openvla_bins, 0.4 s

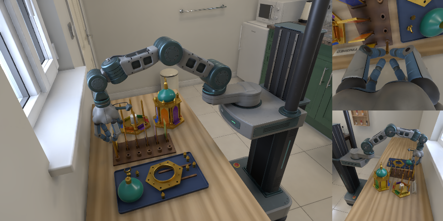R -235 109 926, 7 84 54, -66 44 -61, 22, tips 0 -20 157, 21 0 157, 0 21 157, -21 0 157. Base. Camera 730, -7 -84 -54

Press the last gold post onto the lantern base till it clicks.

129 134 132 128 128 128 36 128 128 128 128 128 128 128 128 128 128 128 128 128 128 128
